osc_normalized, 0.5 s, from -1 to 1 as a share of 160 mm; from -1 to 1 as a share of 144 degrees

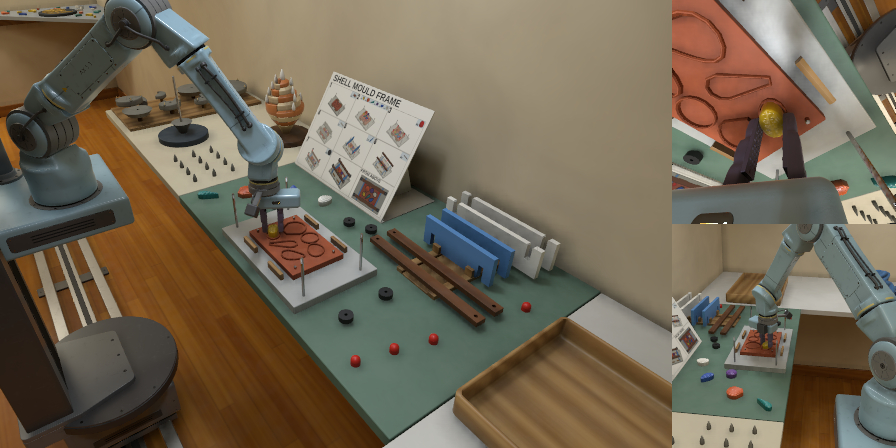R 410 -407 56, -5 -8 -100, -85 52 0, 24. Base. Camera 13 -1243 657, 48 68 -55, 82 -58 0

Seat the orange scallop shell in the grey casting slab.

[-0.001, 0.004, 0.071, 0.000, 0.000, 0.000, -0.08, 0.000, 0.000, 0.000]
